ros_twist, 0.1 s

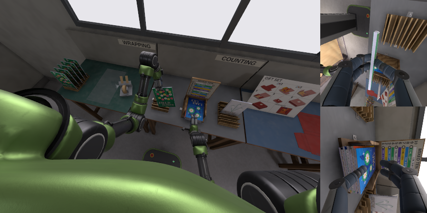R 461 -149 915, 96 12 -26, 25 6 97, 30, tips 0 -25 146, 12 23 146, -12 22 146. L 542 126 1094, -28 -31 -91, 95 3 -31, 0, tips 0 7 144, 12 -10 146, -12 -10 146. Base. Camera 95 15 1693, 45 12 -88, 25 -97 0

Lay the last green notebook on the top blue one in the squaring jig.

right_twist: {linear: {x: 0.094, y: 0.045, z: 0.204}, angular: {x: -0.23, y: -0.38, z: 1.17}}
right_gripper: {position: 0.030}
right_thumb: {thumb_x: 0.000, thumb_y: 0.000, thumb_z: 0.000}
right_index: {index_x: 0.000, index_y: 0.000, index_z: 0.000}
right_middle: {middle_x: 0.000, middle_y: 0.000, middle_z: 0.000}
left_twist: {linear: {x: -0.003, y: -0.034, z: 0.043}, angular: {x: -1.09, y: 0.86, z: 0.25}}
left_gripper: {position: 0.000}
left_thumb: {thumb_x: 0.000, thumb_y: 0.000, thumb_z: 0.000}
left_index: {index_x: 0.000, index_y: 0.000, index_z: 0.000}
left_middle: {middle_x: 0.000, middle_y: 0.000, middle_z: 0.000}
cmd_vel: {linear: {x: 0.000, y: 0.000}, angular: {z: 0.00}}
